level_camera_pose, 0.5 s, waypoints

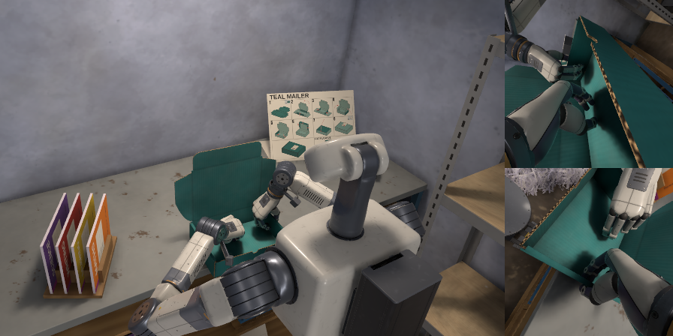R 143 1050 1281, 28 92 28, -86 37 -35, 9, tips 17 30 123, 23 54 125, 6 55 124, -10 41 60, -21 40 54. L 0 1063 1205, -21 83 51, -83 12 -54, 22, tips 15 -29 124, 24 -69 126, 7 -65 125, -10 -40 66, -22 -39 60. Base. Camera 1923, 4 54 84, 100 -8 0
R536762570528592528414537465009t500500500i500500500m500500500r500500500l500500500 L500766551479583551417512446022t500500500i500500500m500500500r500500500l500500500 B500500500

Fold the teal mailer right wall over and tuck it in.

R535765571530591528415539465034t498495501i501520500m500518501r500500502l500499503 L499770550477585548417508445005i500515496l501500499
